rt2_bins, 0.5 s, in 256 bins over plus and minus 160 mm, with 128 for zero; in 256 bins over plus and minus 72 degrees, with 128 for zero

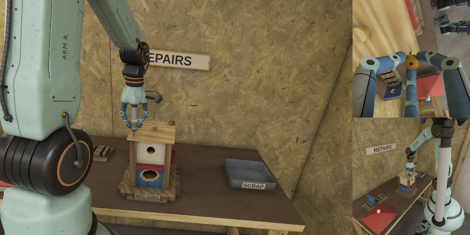R 334 -81 296, 0 -1 -100, -67 75 -1, 20, tips 0 -18 146, 16 9 147, -16 9 147. Base. Camera -339 -224 610, 93 -1 -37, 3 -100 9

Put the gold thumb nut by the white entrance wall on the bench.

0 129 35 150 128 127 72 246 128 130 127 126 126 127 131 127 127 128 128 128
